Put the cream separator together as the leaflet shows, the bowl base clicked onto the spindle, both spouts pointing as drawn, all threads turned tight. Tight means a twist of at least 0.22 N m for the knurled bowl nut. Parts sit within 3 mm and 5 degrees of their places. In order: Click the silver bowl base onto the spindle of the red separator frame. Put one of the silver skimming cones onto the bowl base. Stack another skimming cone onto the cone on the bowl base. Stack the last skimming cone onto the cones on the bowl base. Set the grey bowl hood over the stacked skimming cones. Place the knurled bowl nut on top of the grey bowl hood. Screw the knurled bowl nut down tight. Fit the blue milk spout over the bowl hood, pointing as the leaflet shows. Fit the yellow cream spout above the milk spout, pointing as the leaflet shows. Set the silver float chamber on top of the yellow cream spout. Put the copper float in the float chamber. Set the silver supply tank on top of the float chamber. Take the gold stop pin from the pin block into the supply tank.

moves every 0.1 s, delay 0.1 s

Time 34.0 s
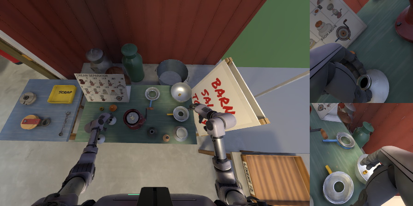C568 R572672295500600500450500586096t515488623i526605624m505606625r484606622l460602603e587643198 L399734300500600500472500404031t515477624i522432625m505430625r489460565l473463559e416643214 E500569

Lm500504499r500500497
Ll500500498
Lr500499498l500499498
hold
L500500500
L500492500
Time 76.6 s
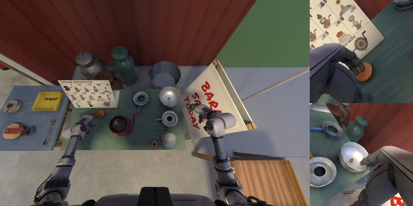C568 R572672295500600500450500586096t515488623i526605624m505606625r484606622l460602603e589643195 L374717291500600501488501401050t515485624i523420625m505420625r489460566l473462559e399632198 E500569

B541544500
B536539500
B529531500
B519521500
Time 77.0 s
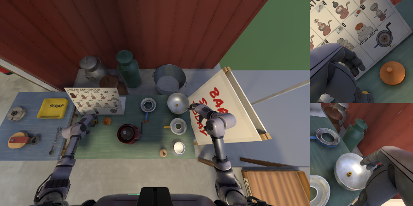C568 R572672296500600500450500586096t515488623i526605624m505606625r484606622l460602603e589644196 L374716292500600501488501401050t515485624i523420625m505420625r489460566l473462559e398632198 E500569

B509510500
hold
hold
L501501499
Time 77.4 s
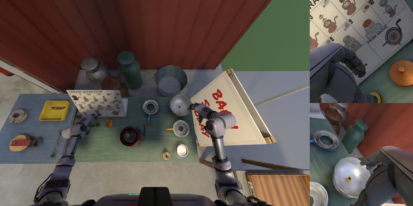C568 R572672295500600500450500586096t515488623i526605624m505606625r484606622l460602603e587644198 L374717292500600501488501401050t515485624i523420625m505420625r489460566l473462559e396632200 E500569

hold
hold
hold
L493514499500497500500
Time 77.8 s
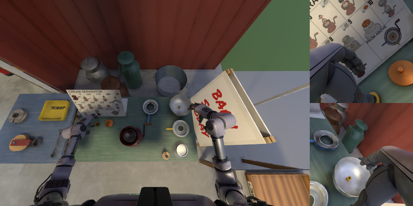C568 R572672295500600500450500586096t515488623i526605624m505606625r484606622l460602603e587643198 L374717291500600501488501401050t515485624i523420625m505420625r489460566l473462559e396632200 E500569

L486528498500493500500
L483534497499491500500
L483532497499492500500
L488520498
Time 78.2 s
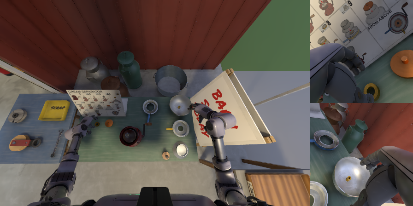C568 R572672295500600500450500586096t515488623i526605624m505606625r484606622l460602603e587643198 L369727290500600500497500400050t515485624i523420625m505420625r489460566l473462559e399635206 E500569

L495508499500498500500
hold
hold
hold
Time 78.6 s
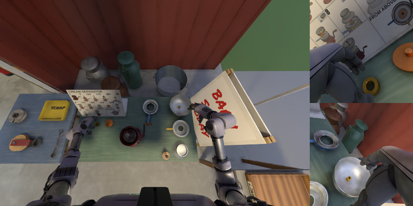C568 R572672295500600500450500586096t515488623i526605624m505606625r484606622l460602603e587643198 L367731290500600500500500400050t515485624i523420625m505420625r489460566l473462559e401635211 E500569

hold
L500516500
L501529501500500501500t500498500i500502500m500501500
L502523502t500495500i500505500m500505500
Lt500495500
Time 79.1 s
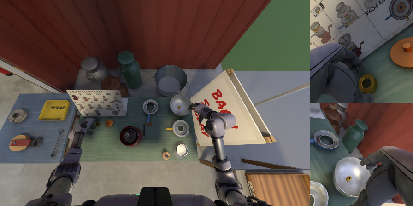C568 R572672295500600500450500586096t515488623i526605624m505606625r484606622l460602603e587643198 L367737290500600500500500400050t515485624i523420625m505421625r489460566l473462559e403636218 E500569

Lt500495500i500505500m500505500
Lt500496500i500505500m500504500
Lt500496500i500505500m500504500
Lt501500500i500504500m500504500
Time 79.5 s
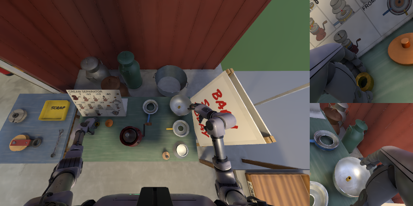C568 R572672295500600500450500586096t515488623i526605624m505606625r484606622l460602603e587643198 L367739290499600500500500400038t515480624i523427625m505426625r489460566l473462559e404635221 E500569

Lt500501500i500502500m500504500
Lt500494499i500502500m500502500
Lt501482496i500507498m500505498r500500497l500500498
Lt502472492i499511497m500510496
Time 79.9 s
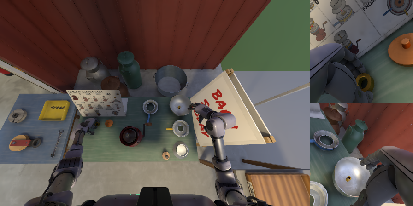C568 R572672295500600500450500586096t515488623i526605624m505606625r484606622l460602603e587643198 L367739290499600500500500400036t515481625i523429625m505430625r489460566l473462559e404635221 E500569

Lt503471491i499513496m500512495r500500497l500500497
Li499515496m500514495r500500497
Lr500500497l500500498
Ll500500498
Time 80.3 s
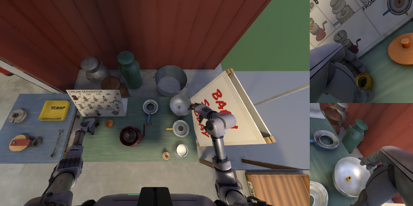C568 R572672295500600500450500586096t515488623i526605624m505606625r484606622l460602603e587643198 L367739290499600500500500400032t515477624i523430625m505429625r489460563l473462556e404635221 E500569

Lr500500497l500500498
hold
L500498500r500499497l500499498
L500491500
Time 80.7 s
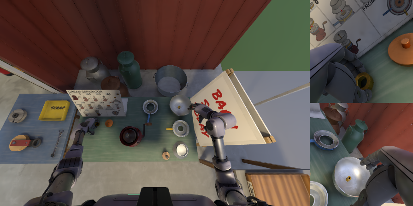C568 R572672295500600500450500586096t515488623i526605624m505606625r484606622l460602603e587643198 L367739290499600500500500400032t515477624i523430625m505429625r489460559l473462554e404635221 E500569

L501483499500499500500
L509475497500495500500r500499498l500499498
L520469496500491500500
L529465494500488499500
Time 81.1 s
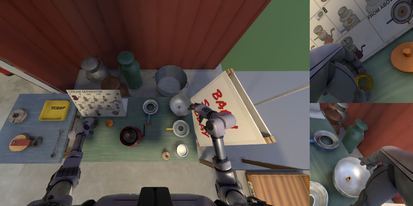C568 R572672295500600500450500586096t515488623i526605624m505606625r484606622l460602603e587643198 L369731290499600500505500400032t515477624i523430625m505429625r488458556l472461552e403636211 E500569

L532461494501486499500
L532457494501485500500
L533455494500484500500
L533456494500484500500
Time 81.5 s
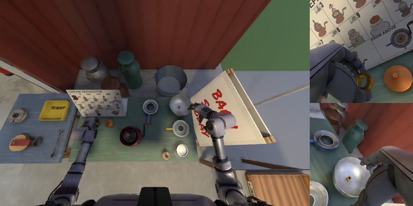C568 R572672295500600500450500586096t515488623i526605624m505606625r484606622l460602603e587643198 L382714287499600500525500403032t515477624i523430625m505429625r488458556l472460551e405637191 E500569

L533457494500485500500
L534456493500485500500
L534457492500485500500
L533456493500484499500
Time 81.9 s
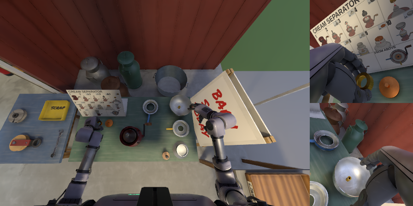C568 R572672295500600500450500586096t515488623i526605624m505606625r484606622l460602603e587643198 L396696284499600500545501411032t515477624i523430625m505429625r488458556l472460551e411637182 E500569

L533457493499484499500
L528464495499487499500
L516480497
hold
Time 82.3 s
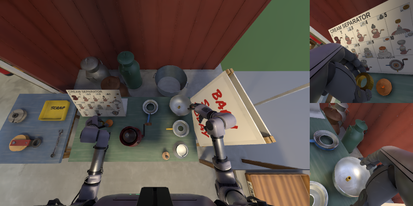C568 R572671295500600500450500586096t515488623i526605624m505606625r484606622l460602603e587643198 L408680282500600501562501422032t515477624i523430625m505429625r488458556l472460551e426642181 E500569

L499500500
hold
B498497500
B494488500
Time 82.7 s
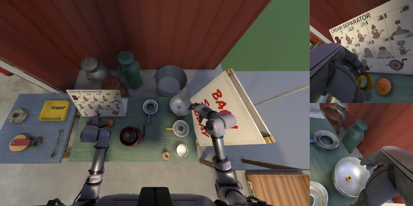C568 R572672295500600500450500586096t515488623i526605624m505606625r484606622l460602603e587643198 L408679282500600500562500422032t515477624i523430625m505429625r488458556l472460551e428643181 E500569

B488474500
B481460500
B477451500
B474446500
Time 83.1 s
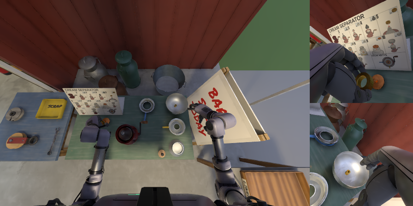C568 R572672296500600500450500586096t515488623i526605624m505606625r484606622l460602603e584644199 L408679282500600500562500421032t515477624i523430625m505429625r488458556l472460551e425643183 E500569

B475447501
B477452501
B482461500
B488474500
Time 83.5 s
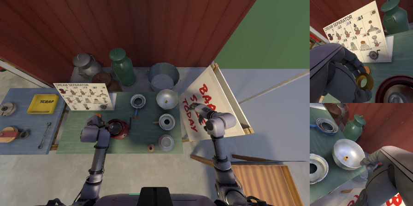C568 R573671295500600500450500586096t515488623i526605624m505606625r484606622l460602603e585643199 L408680282500600500562500421032t515477624i523430625m505429625r488458556l472460551e425643182 E500569

hold
hold
hold
hold
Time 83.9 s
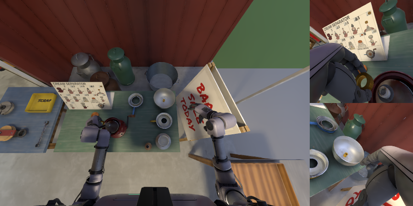C568 R572672295500600500450500586096t515488623i526605624m505606625r484606622l460602603e587643197 L408679282500600500562500421032t515477624i523430625m505429625r488458556l472460551e428643181 E500569

hold
hold
hold
L513494498500497500500
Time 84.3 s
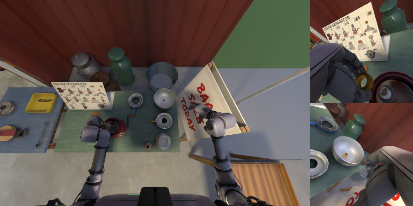C568 R572672295500600500450500586096t515488623i526605624m505606625r484606622l460602603e587643198 L408680282500600500562500421032t515477624i523430625m505429625r488458556l472460551e428643181 E500569

L524491495500493500500
L523505496500492500500
L511521498500492500500
L502519500
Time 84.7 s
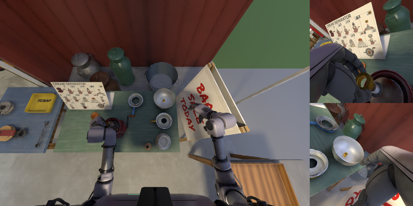C568 R572671295500600500450500586096t515488623i526605624m505606625r484606622l460602603e587643198 L415680280500600500569500427032t515477624i523430625m505429625r488458556l472460551e441646182 E500569

L500507500
hold
L500500500
L500501500
L501505500
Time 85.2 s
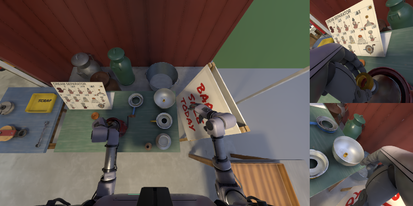C568 R572672295500600500450500586096t515488623i526605624m505606625r484606622l460602603e587643198 L415684280500600500571500429032t515477624i523430625m505429625r488458556l472460551e444646182 E500569

L501509500
L501513500
L500513500
L500509500
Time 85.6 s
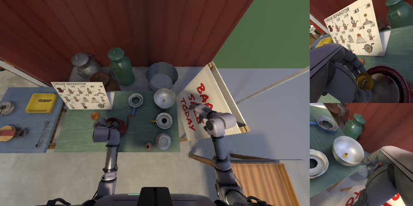C568 R572672295500600500450500586096t515488623i526605624m505606625r484606622l460602603e587643198 L416687280500600500571500429032t515477624i523430625m505429625r488458556l472460551e445646182 E500569

hold
hold
L500502500500521500500
L500502499500543500500
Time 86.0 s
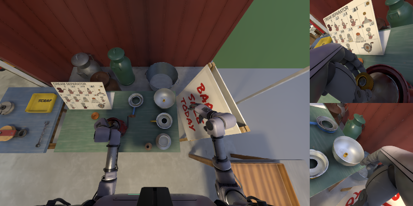C568 R572672295500600500450500586096t515488623i526605624m505606625r484606622l460602603e587643198 L416689280500600500571500429032t514477624i523430625m505429625r488458556l472460551e445646182 E500569

L500501498500554500500
L501502499500555500500
L501502499499555499500
L500502499499554499500
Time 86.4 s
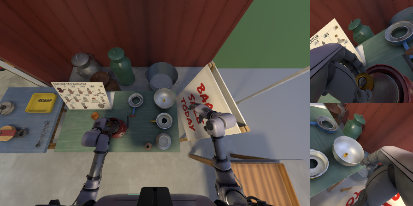C568 R572672295500600500450500586096t515488623i526605624m505606625r484606622l460602603e587643198 L416689280499600500511500401032t515477624i523430625m505430625r488458556l472460551e422639175 E500569

L500502499500554499500
L500502498500555499500
L500502499499554499500
L500502499499556499500
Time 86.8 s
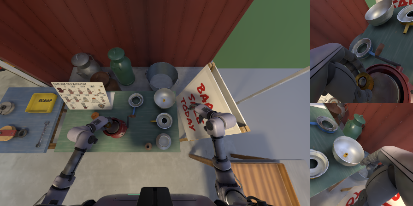C568 R572672295500600500450500586096t515488623i526605624m505606625r484606622l460602603e587643198 L416689280499600500440499420032t515477624i523431625m505430624r488458556l472460551e394627182 E500569

L500501499499556499500
L500501499499555499500
L500502499499555499500
L500501500499551499500
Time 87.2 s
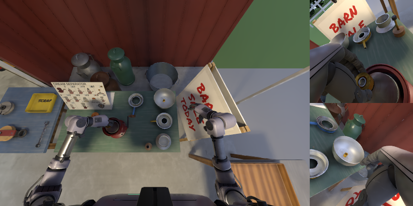C568 R572672295500600500450500586096t515488623i526605624m505606625r484606622l460602603e587644198 L415689280499600501401499485032t515477624i523430625m505430624r488458556l472460551e392629200 E500569

L500501500499533500500
L501501500499514500500
hold
hold
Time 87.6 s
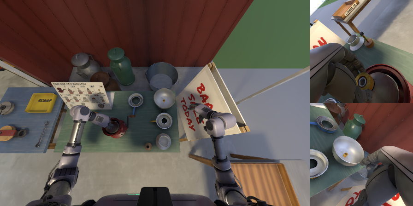C568 R572672295500600500450500586096t515488623i526605624m505606625r484606622l460602603e587644198 L415689280500600501406500533032t516478624i523431625m505430624r488458556l472460551e401635212 E500569

Lt501479495i499510498m500510497r500499500
Lt500493499i500503499m500503499r500499500
Lt500501500i500499500m500499500r500501500
Lr500501500
Li500499500m500499500
L500501500t500500499i500499500m500499500
Lt500502500i500497500m500497500
L501501501500496500500t500505500i501494500m500493500r500501503l500501502
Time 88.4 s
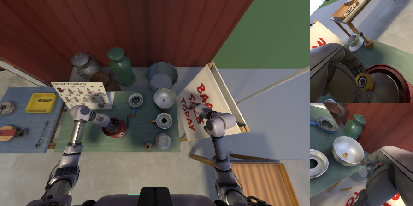C568 R572672295500600500450500586096t515488623i526605624m505606625r484606622l460602603e587643198 L415689280500600500406500533037t515480624i523428625m505428625r488458556l472460551e402636212 E500569

L501500501500478500500t500506500m500494500r500501505l500501504
L500500501500458500500t500503500m500497500r500500507l500501505
L498500499500447500500r500501506l500501505
L499500499501445500500t500499501m500500501r500501505l500501504
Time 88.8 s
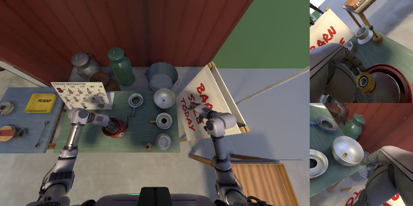C568 R572671296500600500450500586096t515488623i526605624m505606625r484606622l460602603e587643198 L416690280499600500400499505048t515485624i523423625m505422625r489459560l473461554e396632206 E500569

L501500499501445500500l500501503
L501500499501445499500r500500502
L501500499502444499500l500500501
L501500500502444500500
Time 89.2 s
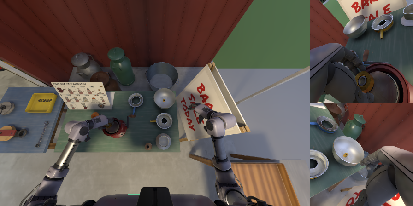C568 R572672295500600500450500586096t515488623i526605624m505606625r484606622l460602603e587643198 L415690280499600498426498433047t515485625i523422625m505422626r489460565l473462559e391626187 E500569

L502499500501445500500
L501499500501444501500
L500500500501444501500
L501501500501444501500
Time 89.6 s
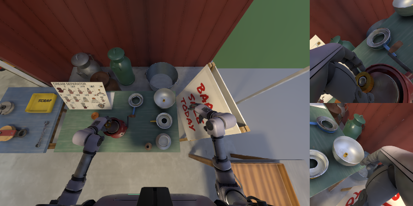C568 R572672295500600500450500586096t515488623i526605624m505606625r484606622l460602603e587643198 L415689280501600499495499400047t515484625i523422625m505422626r489460566l473462559e412636175 E500569

L501500500500445502500
L501499500499445502500
L501500500500444501500
L501500500500444501500
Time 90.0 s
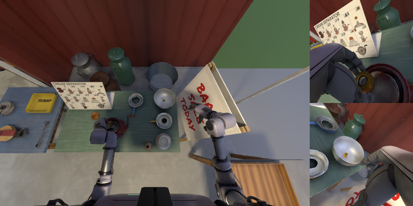C568 R572672295500600500450500586096t515488623i526605624m505606625r484606622l460602603e587643198 L415690280501600500567499426047t515484625i523422625m505422626r489460566l473462559e442645181 E500569

L500500500499444501500
L500499501499444501500t500498500i500501501m500502500
L500499501499445501500t500494500i500504501m500505500
L501499500499448501500m500505500
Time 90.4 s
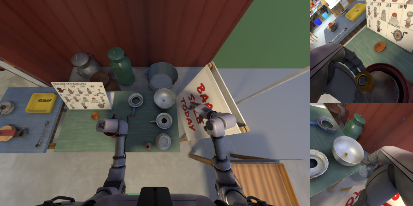C568 R572672295500600500450500586096t515488623i526605624m505606625r484606622l460602603e587644198 L415690280501600501600499495047t515484625i523422625m505423626r489460566l473462559e455648198 E500569

L500499500499467501500t499494500i499506500m500506500
Lt499495500i499507500m500506500
L500500499499498500500t500498500i499507500m500501500
Lt501493498i500504499m500502499
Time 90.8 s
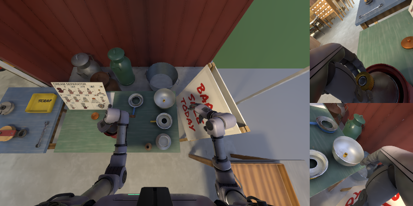C568 R572672295500600500450500586096t515488623i526605624m505606625r484606622l460602603e587644198 L415689280500600501591500542036t515479625i523428626m505429626r489460566l473462559e454648211 E500569

Lt502481495i499508497m500507497r500500498l500500498
L501501499499504500500t502473492i499512496m500512496r500500497
L500500499500522500500t502479494i499511497m500509497l500500497
L500500499500541500500i499512498m500510497r500500497
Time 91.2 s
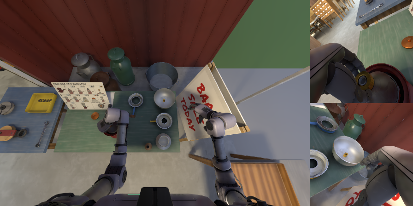C568 R572672295500600500450500586096t515488623i526605624m505606625r484606622l460602603e587643198 L416690280500600500591500541033t515477624i523428625m505429625r489460564l473462558e454648211 E500569

L500500499500552500500t502478494i499512497r500500497l500500498
L499500500500555500500t502475493i499514497m500512496l500500498
L499500500500556500500t501473492i499516496m500513496r500500497l500500498
L500500500501555500500t502471491m500513495l500499498
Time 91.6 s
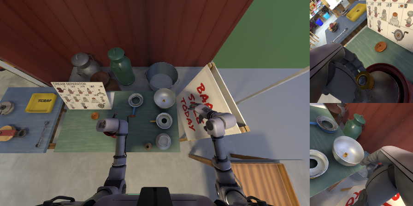C568 R572672295500600500450500586096t515488623i526605624m505606625r484606622l460602603e587643198 L415690280500600499597500476032t516477624i523428625m505430625r489460561l473462555e454648194 E500569

L500500500501556499500r500499497l500499498
L500500500501556499500l500499498
L500500500501556499500
L500500500500555499500r500499499l500499498
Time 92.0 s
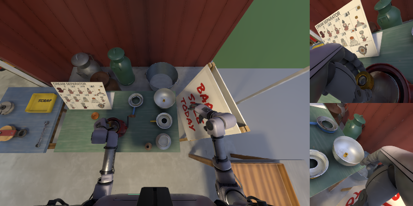C568 R572672295500600500450500586096t515488623i526605624m505606625r484606622l460602603e587643198 L415690280499600499552500414032t515477624i523429625m505430625r488459557l473461553e438644178 E500569

L500500500500556499500
L500500500500557499500
L500500500500556499500r500499499l500499500
L501500500500555499500
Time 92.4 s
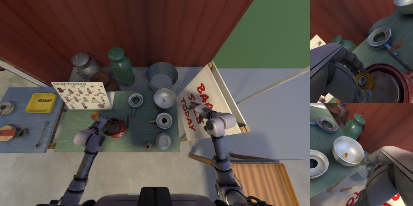C568 R572672295500600500450500586096t515488623i526605624m505606625r484606622l460602603e587643198 L415690280499600500476499403032t515477624i523429625m505430625r488458557l472460551e406633176 E500569

L501500500499556499500
L501500500499556499500
L501500500499556498500
L501500500499556498500
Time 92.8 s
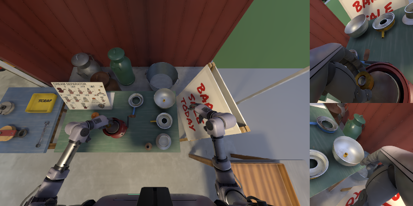C568 R572672295500600500450500586096t515488623i526605624m505606625r484606622l460602603e587644198 L415690280498600500415499448032t514477624i523429625m505430625r488457556l472460551e390626190 E500569

L501500500499557499500
L501500500499553500500
L501499500498535500500
hold
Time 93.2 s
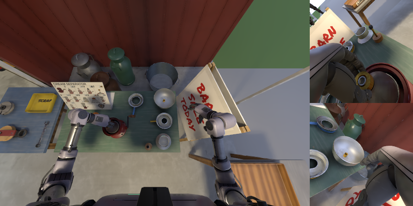C568 R572672295500600500450500586096t515488623i526605624m505606625r484606622l460602603e587644198 L415690280500600501403499522032t515477624i523429625m505430625r488457556l472460551e399634209 E500569

hold
hold
Lt502485496i499508498m500506498
Lt500499500i500500501m500501500
Lt500501500i500499500m500499500
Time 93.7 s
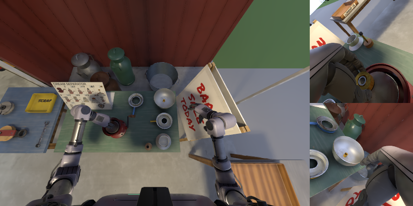C568 R572672295500600500450500586096t515488623i526605624m505606625r484606622l460602603e587643198 L415690280500600500406500534034t515478624i523429625m505430625r488457556l472460551e402636213 E500569

Li500499500
Lt500499500m500499500
Lt500500499i500499500m500499500
Lt500504500i500495500m500495500
L500500500500496500500t500506500i501494500m500493500r500502505l500502504
L500501500501478500500m500495500r500503506l501503505
L500501500501458500500t500502500i500499500r500503507l501502506
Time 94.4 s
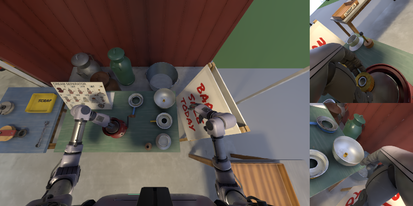C568 R572672295500600500450500586096t515488623i526605624m505606625r484606622l460602603e587643198 L415690280500600499405500532044t515483625i523424626m505425625r488458557l472460552e402636212 E500569

L499500498500447500500t500499500r500501506l500501505
L500499499500445499500
L500499500501444499500
L500500500502444500500
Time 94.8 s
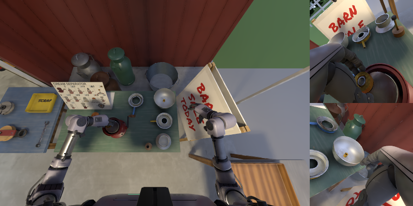C568 R572672295500600500450500586096t515488623i526605624m505606625r484606622l460602603e587643198 L415690280499600498406499466047t515484625i523423626m505423625r489460565l473462559e391628196 E500569

L501500500502444500500
L502500500502444500500
L501499500502445500500
L500500500501445501500
